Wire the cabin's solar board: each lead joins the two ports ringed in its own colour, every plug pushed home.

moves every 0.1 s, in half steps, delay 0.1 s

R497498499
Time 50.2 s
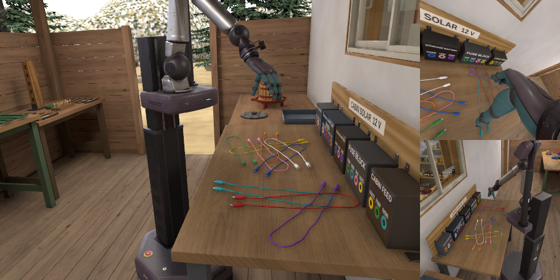C519 R551550518500600500567500426096t515488623i521606624m504606625r487607622l472604602e475440574

Rm500498500
Ri498500500m500481499r500489501l500498501
Ri496500500m500456485r500458494l502476507
Ri495500500m502445462r502437467l506446496
Rm502460457r503450448l507440468
Ri498500500m502483470l505463455
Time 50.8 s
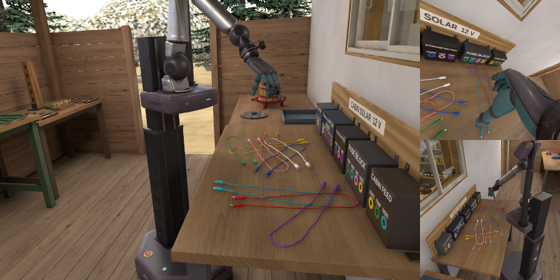C519 R551550518500600500567500426080t515488623i517606624m504560608r488561613l474575609e475440574

Rr501497480l501490465
Rm500499494l500500486
Rm500500495r500501495l500501494
R498506501
R498518501r500500498e500518500
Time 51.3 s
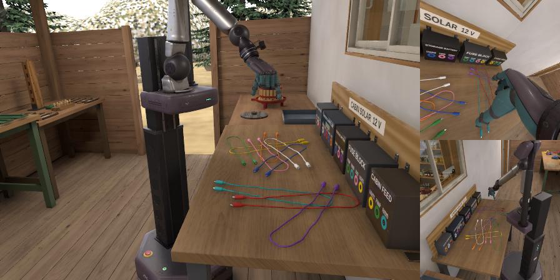C519 R551550518500600500567500426072t515488623i515605624m506543576r490540569l478538562e475440574

R497536502r500500499e500536500
R496554500e502550499
R496562500e506554499
R497562499e508556498
R498558501e504556500
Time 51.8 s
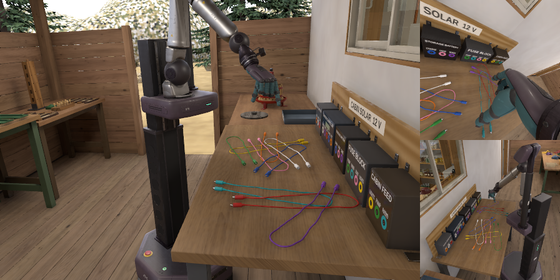C519 R551558518500600500567500426072t515488623i515606624m506543574r490540566l479539560e476447573

R498550501e498554501
R497536499e489550504
hold
R497506499
hold
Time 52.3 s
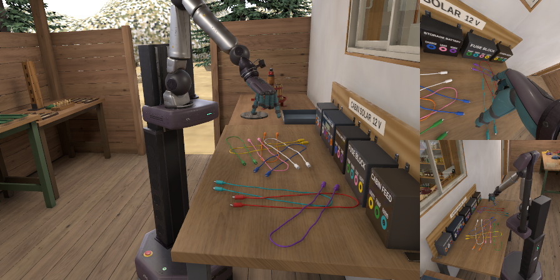C519 R551567518500600500567500426072t515488623i515606624m506543574r490540566l479539560e475457574

hold
hold
B499501505
B496503515
B492505528
B488506541
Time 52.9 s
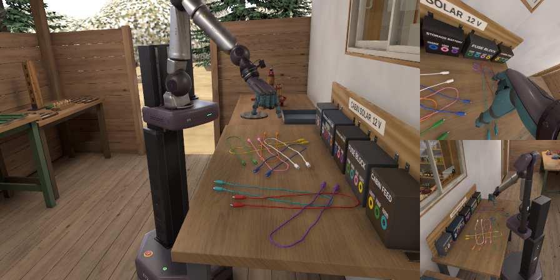C519 R552568520500600500568500427072t515488623i515606624m506543574r490540566l479539560e475457575

B485508552
B482510561
B480511568
B479511573
B478511576
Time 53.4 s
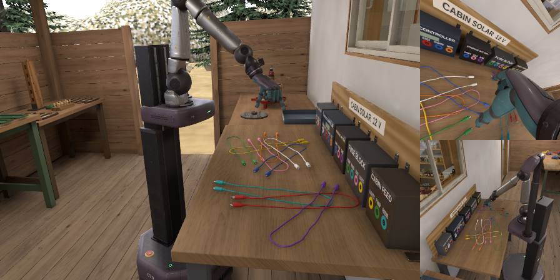C519 R561568550500600500582500442072t515488623i515606624m506543574r490540566l479539560e475457588

B478511577
B478511576
B479511573
B481511567
B484509559
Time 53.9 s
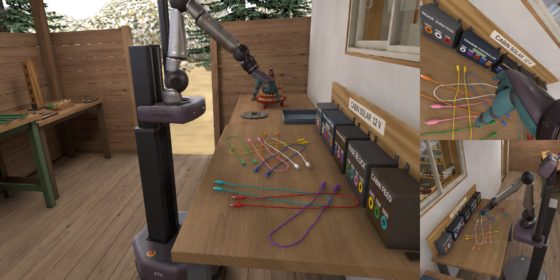C519 R564568594500600500594500467072t515488623i515606624m506543574r490540566l479539560e471457607

B486508549
B489506538
B493504526
B497502514
hold
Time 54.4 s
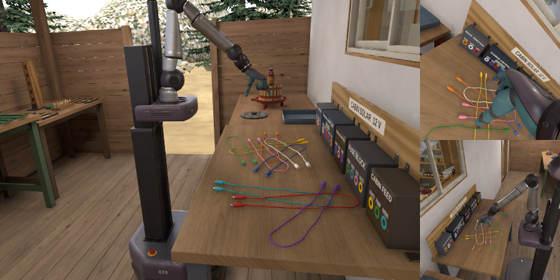C519 R559567620500600500599500484072t515488623i515606624m506543574r490540566l479539560e466457617

hold
hold
hold
R496500498500502500500t500501500i500499500
R490506492502514499500t500512501i500489501
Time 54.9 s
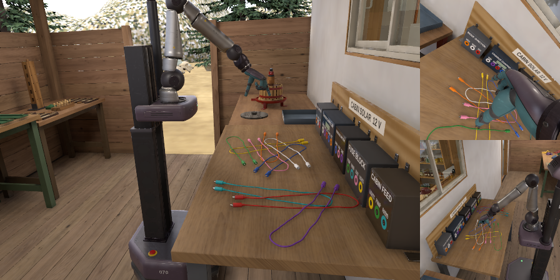C519 R559568621500600500599500484072t515488623i515605624m506543574r490540566l479539560e465457617

R485516486504528500500t500512501i500487501
R473528479506546499500t500513499i500485495
R466536471508560498500t500511493i500486487
R461542465507570496500t500513486i500487484
R458544462508578493500t501511485i501490489
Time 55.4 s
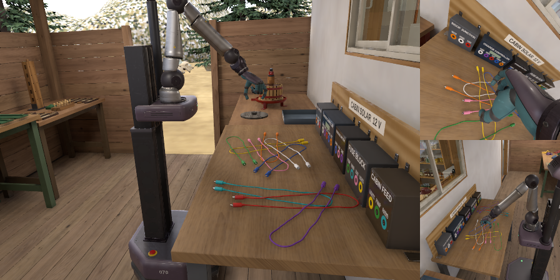C519 R555573618501600503591501459040t515507620i516582616m506543574r490540566l479539560e466458620

R456546461508584493500t501511489i501490495
R456548461507586491500t501512495i501491499
R454550462507586491500t501510498i502489500
R454550462505586490500t501510500i501495500
R454550462505584490500t501506500i501495500
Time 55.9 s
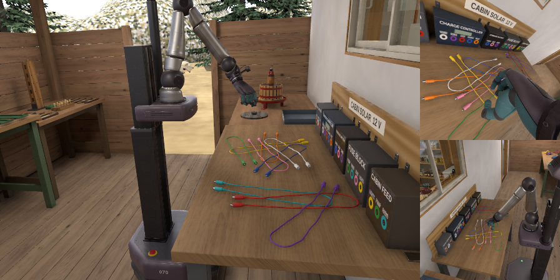C519 R547583610509599506553500415015t517525607i518566608m506543574r490540566l479539560e472460628

R454550462503584489500
R454550462501584490500t500498498i501494497l500500499
R455550464501586490500t500497500i500499500l501500500
R455550464499584491500t500502498i500496498
R455550464498584489500t501513495i502489495m500500497r500500498l500500498
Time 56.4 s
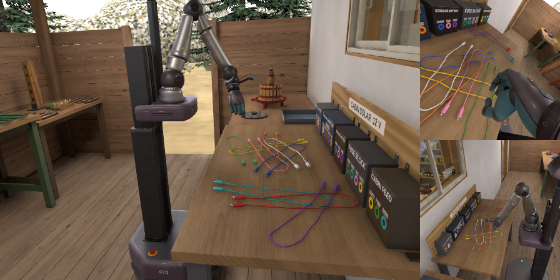C519 R538593603518598499495500400010t518528606i518561607m506543574r490540566l479539559e483465638

R453550465497584490500t500502500i500501500m500501500r500501500l499500500
R453550465497584490500t500498502i499506502m500500501r500500501l500500501e565554545
R453550465495584491500m500500502r500500501e562562556
R456548466495584491500e561572563
R456548466493584492500e562580561
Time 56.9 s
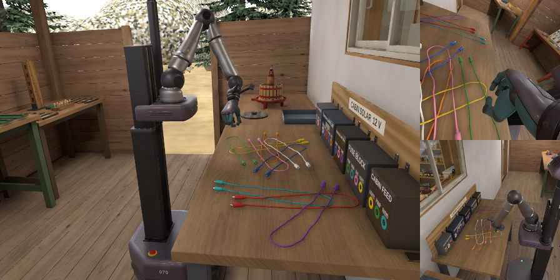C519 R529604595520597484439500421007t518531606i518563607m506543574r490540566l479539560e497475647

R459550466493584492500e565588554
R459556466492582495500e570600547
R463564469492580495500e575610539
R470572474493564497500e570614535
R480574482496544498500e556612532
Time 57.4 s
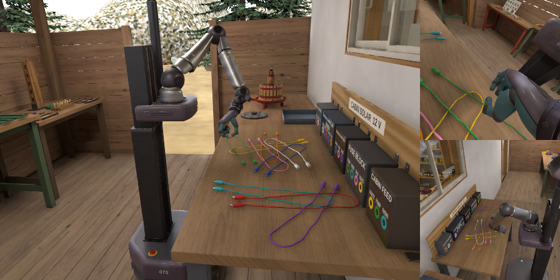C519 R520615588510594469405500468008t518531606i518563607m506543574r490540566l479539560e511494658

R488558488e535582523
hold
R496512498
hold
R497500499500500500500
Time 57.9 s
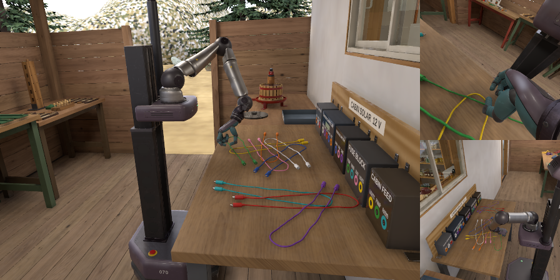C519 R518624586506594467402500482008t518531606i518563607m506543574r490540566l479539560e518509663

hold
R498504492500504500500
R499516475500510500500
R499530463500516500500
R498540466500514500500
R498540478500510500500
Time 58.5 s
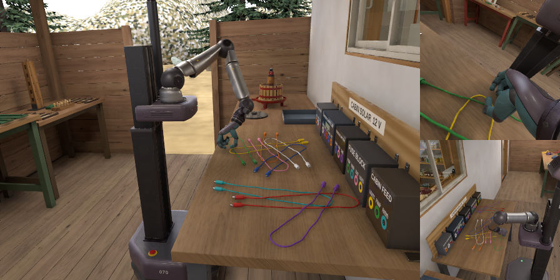C519 R518627583504594466401500488008t518531606i518563607m506543574r490540566l479539560e521512660

hold
R497512495
hold
Ri499500501
Rt500501501i500499501
Rt500505499i500496499m500500497r500500498l500500498
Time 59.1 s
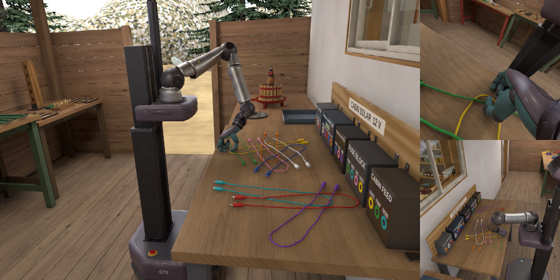C519 R518630581503594466400500490007t518531605i518563607m506543574r490540566l479539560e525515657

Rt500509497i501492497r500500497
Rt500509497m500500497r500500497l501500497
R489496493500498500500i501495499m500500497r500500497
R475482485500496500500t500505500i500497500m500500497r500500497l501501497
R454478474500490500500t500504500i500497500m500500497r500500497
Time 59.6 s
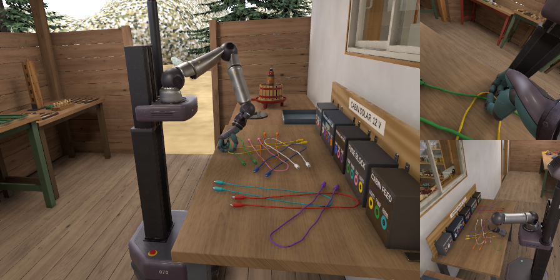C519 R518631580503594466400500490000t518540602i519555604m506543570r490540562l479539557e525516657

R438482463500486500500t500502501i500498501m500500497r500500497l500500498
R428490457500484500500t500500501i500500501m500500497r500500497l500500498
R423494453500484500500t500501501i500499500m500500497l500500498
R422496451500482500500i500498500m500501498r499501498l500501498
R422494449500482500500t500503499i500497499m500501498
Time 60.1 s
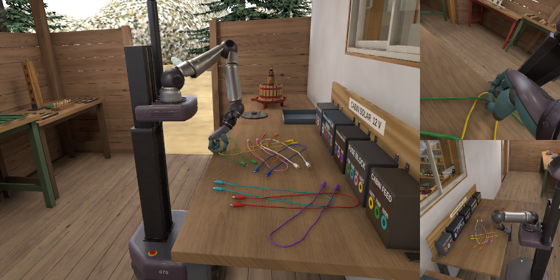C519 R505628573507594467402500480000t518540605i519555606m506543565r491540558l479540553e525513654

R424494448500482500500t500502500i500498500r500501499l500501499
R427494444500484500500t500503499r500502499
R428496443500484500500
R431496439500484500500i500497499
R434494437500484500500
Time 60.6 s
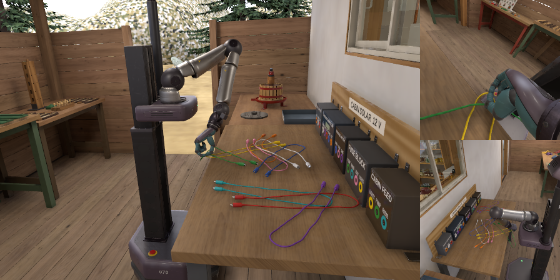C519 R490627562511594468405500468000t518540606i519554607m506544563r490542557l478541552e530512644

R436494433500486500500
R438494432500486500500t500504498
R439494429498486501500
R439494429497486499500
R439494429497486499500
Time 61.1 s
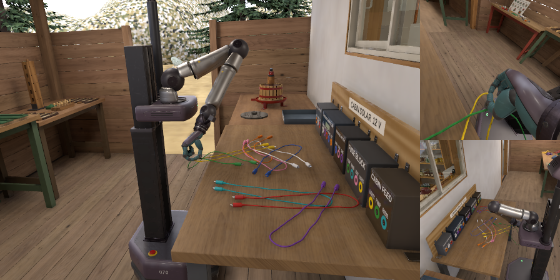C519 R478626548514594469409500458000t518540606i519554607m506544563r490542557l478541552e535513622

R440494431500486500500e497510375
R442494430500486500500
R443494429500486500500
R442496430500486500500
R444494434500488500500
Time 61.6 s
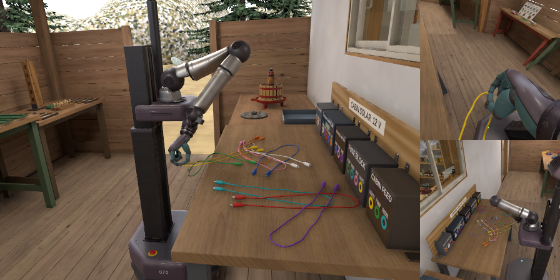C519 R466625534517594471414500449000t518540606i519554607m506544563r490542557l478541552e534515596

R448494440500488500500
R462496455
hold
R490498492
hold
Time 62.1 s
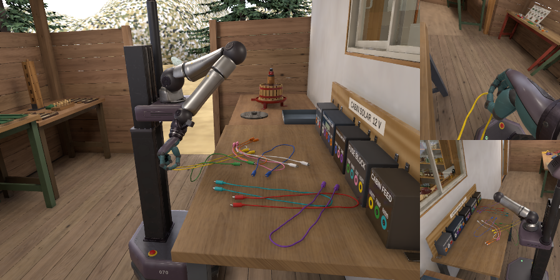C519 R458624524519594472417500444000t518540606i519554607m506544563r490542557l478541552e528515577

hold
hold
hold
hold
hold
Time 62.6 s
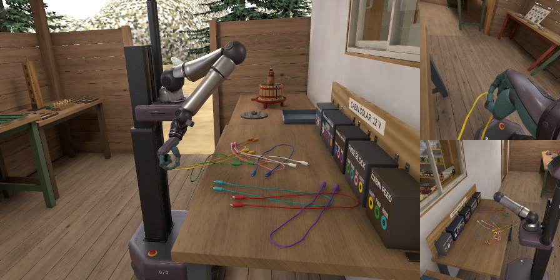C519 R458624524519594472417500444000t518540606i519554607m506544563r490542557l478541552e528515577

hold
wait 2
R514496480499492498500
R530492461499486498500e497490502
R546488440500480500500
R553488433500476500500
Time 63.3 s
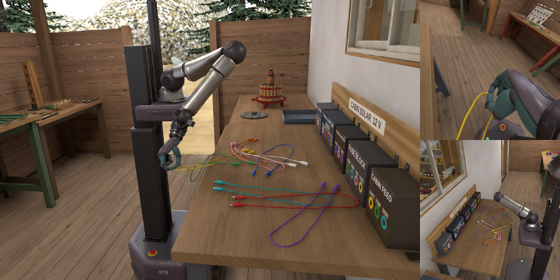C519 R460624521520594472419500441000t518540606i519554607m506544563r490542557l478541552e527514577

R559486427500474500500
R559486427500474500500
R562484428500472500500
R565486430500472500500
R569486433499470498500
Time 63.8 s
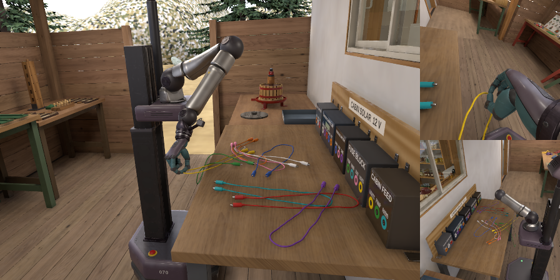C519 R472621507524594477431500428000t518540606i519554607m506544563r490542557l478541552e524509575

R571488436499470498500e486486488
R574488441499468498500e486488488
R578490448500466500500
R581492456500464500500
R581494463500460500500
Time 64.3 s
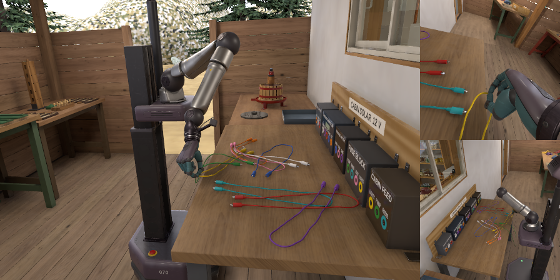C519 R487619494529594483448500414000t518540606i519554607m506544563r490542557l478541552e520505572

R576496480499458498500
R568498497499456498500
R557504517499454498500e504506500
R546506530499454498500
R540508539500454500500
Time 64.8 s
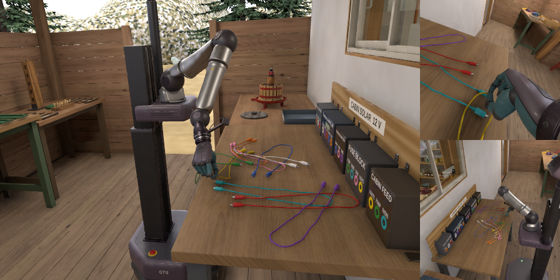C519 R503619490533594492476500403000t518540606i519554607m506544563r490542557l478541552e518503570

R536510544500456500500
R535510547500456500500
R533512548499456498500
R532512546499456498500e509516499
R529516544500458500500e511520498
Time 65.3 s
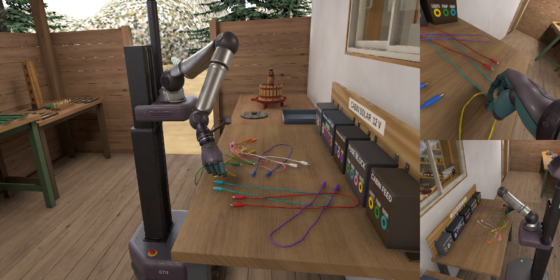C519 R511621499534594503508500400000t518540606i519554607m506544563r490542557l478541552e519505571

R520524541500462500500
R514530538502466499500
R508536537502468499500
R503536533502472499500
R500526523500480500500
